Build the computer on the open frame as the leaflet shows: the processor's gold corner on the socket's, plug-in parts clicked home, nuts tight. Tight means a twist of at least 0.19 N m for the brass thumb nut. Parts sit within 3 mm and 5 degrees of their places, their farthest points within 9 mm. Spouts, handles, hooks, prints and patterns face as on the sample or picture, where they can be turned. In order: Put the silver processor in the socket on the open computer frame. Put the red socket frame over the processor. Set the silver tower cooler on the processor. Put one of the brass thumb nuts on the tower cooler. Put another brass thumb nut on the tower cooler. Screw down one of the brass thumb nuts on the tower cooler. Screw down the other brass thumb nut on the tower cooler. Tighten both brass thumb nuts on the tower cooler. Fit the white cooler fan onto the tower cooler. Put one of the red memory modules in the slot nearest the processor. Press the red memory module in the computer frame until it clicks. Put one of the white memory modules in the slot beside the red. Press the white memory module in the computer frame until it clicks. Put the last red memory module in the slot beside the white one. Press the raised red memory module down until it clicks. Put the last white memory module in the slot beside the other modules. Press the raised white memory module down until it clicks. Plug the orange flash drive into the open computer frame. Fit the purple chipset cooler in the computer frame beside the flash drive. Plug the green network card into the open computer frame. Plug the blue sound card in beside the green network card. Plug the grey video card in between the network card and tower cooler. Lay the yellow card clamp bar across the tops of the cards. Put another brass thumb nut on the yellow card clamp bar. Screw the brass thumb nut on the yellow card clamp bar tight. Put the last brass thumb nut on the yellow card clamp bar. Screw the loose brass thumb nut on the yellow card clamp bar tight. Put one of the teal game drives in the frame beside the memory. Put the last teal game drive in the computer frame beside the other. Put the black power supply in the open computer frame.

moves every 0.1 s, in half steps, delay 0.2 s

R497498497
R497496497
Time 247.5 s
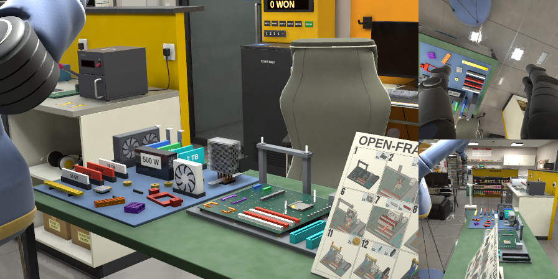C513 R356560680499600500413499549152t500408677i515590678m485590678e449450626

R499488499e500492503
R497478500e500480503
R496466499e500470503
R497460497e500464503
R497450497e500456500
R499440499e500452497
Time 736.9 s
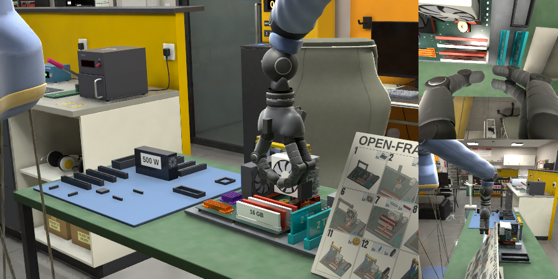C513 R533613588499600498567500426013t500481659i515517661m485517660e545482493

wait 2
Rt500498503i500503503m500503503
Rt500482514i500518513m500518514
Rt500456521i500545520m500545521
Rt500442515i500560515m500560515
Rt500451504i500553503m500553503
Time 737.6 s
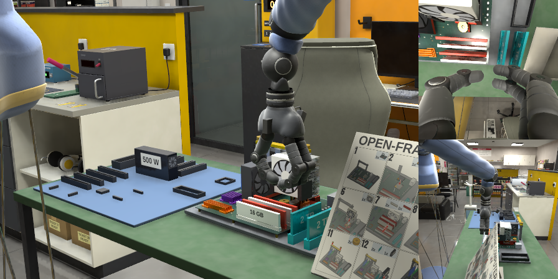C513 R533613588499600498567500426023t500477664i515522666m485522665e545482493

Rt500468496i500530497
Rt500484496i500514497m500514497
hold
hold
hold
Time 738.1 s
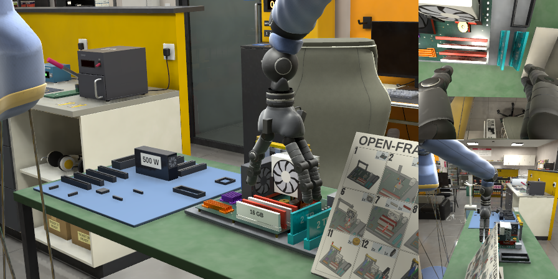C513 R533613588499600498567500426152t500409677i515590678m485590678e545482493

R494474501498504499500t500509500i500491500m500491500
R489450505498506499500t500513500i500488500m500488500
R475436517500512500500t500512500i500490499m500489499
R457436531500516500500t500509500i500490499m500490499
R441452546500518500500t500507500i500489500m500489500
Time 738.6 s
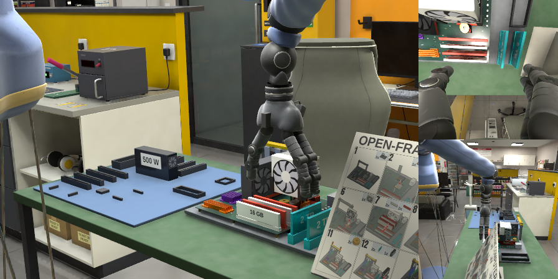C513 R532607589499600498565499424139t500419677i515580679m485580679e545482492

R430474558500520500500t500506500i500488500m500488500
R425492561500522500500t500505500i500488500m500488500
R425504561500524500500t500506500i500489500m500488500
R427510563499524502500t500507500i500488500m500488500
R430510568500524500500t500508500i500488500m500488500
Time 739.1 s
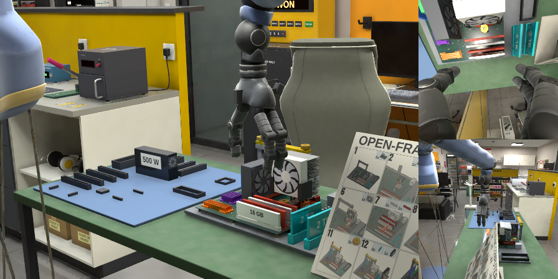C513 R516599603500600499550499413112t500429677i515563678m485563678e552481512

R434510573502526501500t500509500i500488500m500488500e521494613
R437510575502528501500t500509500i500488500m500488500
R445510579500528500500t500509500i500488500m500488500
R446510580500528500500t500509500i500488500m500488500
R452510582503528500500t500509500i500495500m500495500
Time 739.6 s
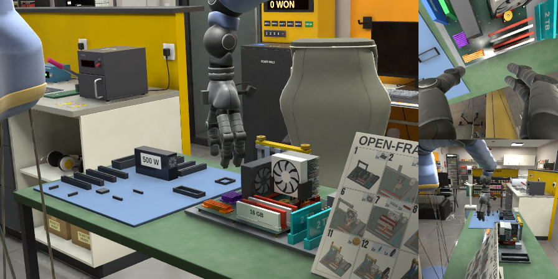C513 R499602622499600499528499404081t500442677i515546678m485545678e557480545

R456510584503528500500t500511500i500495500m500495500e494504602
R457510585502528501500t500512500i500496500e491498603
R459508589500528500500t500512500e488504601
R462506586501528498500t500509498i500492498m500492498e483508594
R459508586501530498500t500503500i500499500m500499500e480506595
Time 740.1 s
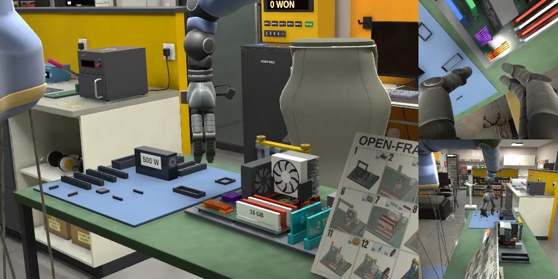C513 R488606644499600500502500400055t500458677i515536678m485536678e555481575

R459512586501530498500t500501500i500501500e478510591
R459508589503528500500e472512586
R460508588503528500500e468514583
R460508585503528500500e468510581
R458512584501526498500
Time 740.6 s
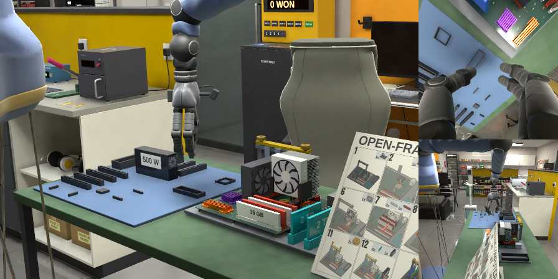C513 R478609668499600500476500403048t500463677i515534678m485534678e548483602

R456506587501526498500
R456506587501526498500
R456510584501526498500
R456510584503524500500
R457508585503522500500
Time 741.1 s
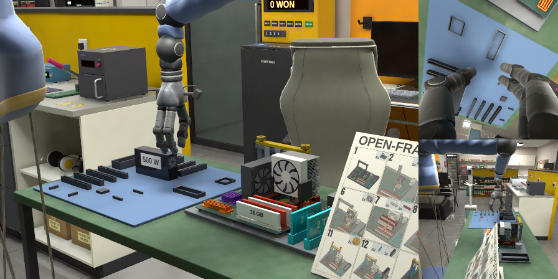C513 R467612691500600500453500412048t500464677i515534678m485534678e536487624

R457506585502522501500
R457508582500520500500e446514567
R460508575501518498500e448512561
R464506566503514500500e456508550
R472506549503510500500e467514535
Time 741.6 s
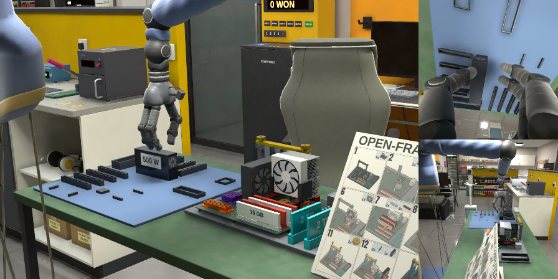C513 R457615714500600499436499423048t500464677i515534678m485534678e523490642

R479500539503506500500
R487498521
R494500505
hold
hold
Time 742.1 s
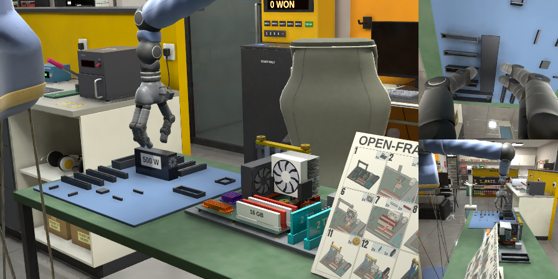C513 R452617724500600500431500427048t500464677i515534678m485534678e517492648

hold
hold
R497506498
R497516498
R498532496
R498540499
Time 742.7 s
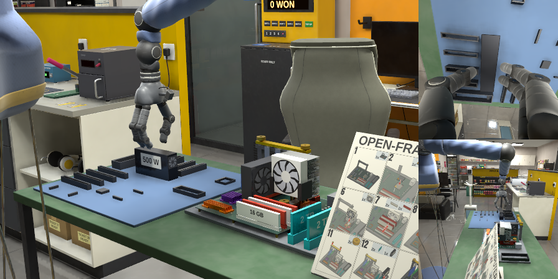C513 R451618724500600501431501427048t500464677i515534678m485534678e517493648

R498540499
R496532499
R497522498500500500500
R497516498
R497510500
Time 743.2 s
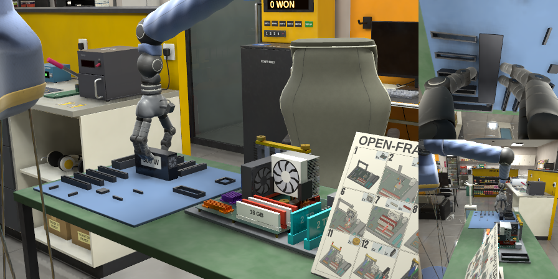C513 R451628724500600500431500427048t500464677i515534678m485534678e515499649

R496506499
hold
hold
Rt500504500i500496500m500496500
R498498499t500505500m500495500
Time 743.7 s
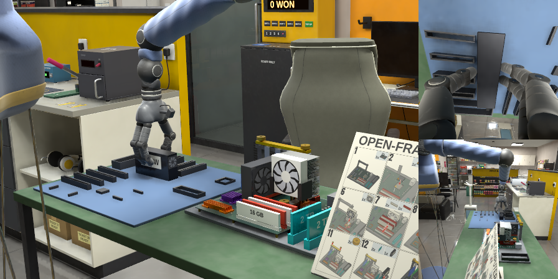C513 R451630724500600500431500427048t500464677i515534678m485534678e515500649

Rt500505500i500496500m500495500
Rt500505500i500496500m500495500
Rt500505500i500496500m500495500
Rt500500499i500500501m500500499
Rt500512496i500492498m500491497
Rt500525491i500482494m500481494
